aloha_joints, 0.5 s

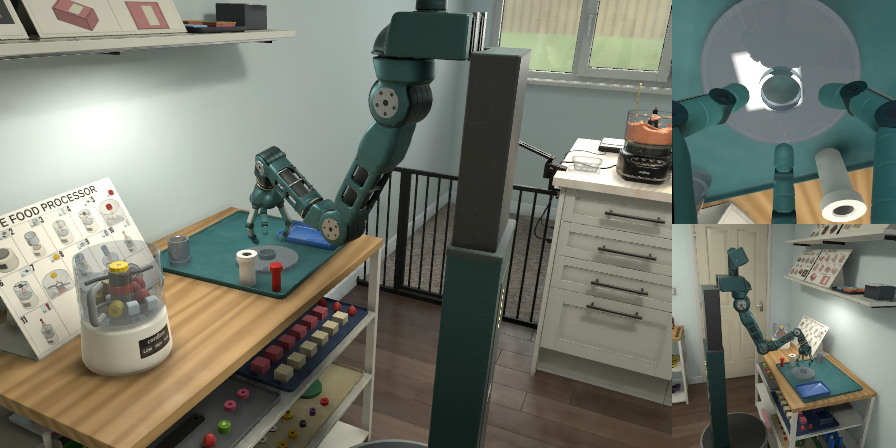R joints 17 19 104 -21 -89 -151, 488 -163 85, -1 0 -100, -63 78 1, 63, tips 0 -40 152, 35 20 152, -34 20 152. Torso joints 682. Base. Camera -258 1192 699, 35 -87 -35, -93 -38 2
[0.289, 0.325, 1.817, -0.373, -1.550, -2.643, 0.43, 0.000, -0.040, 0.152, 0.035, 0.020, 0.152, -0.034, 0.020, 0.152, 0.682, 0.000, 0.000, 0.000]

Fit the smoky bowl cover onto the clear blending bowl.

[0.285, 0.310, 1.778, -0.382, -1.499, -2.613, 0.43, 0.000, -0.040, 0.152, 0.035, 0.020, 0.152, -0.035, 0.020, 0.152, 0.682, 0.000, 0.000, 0.000]
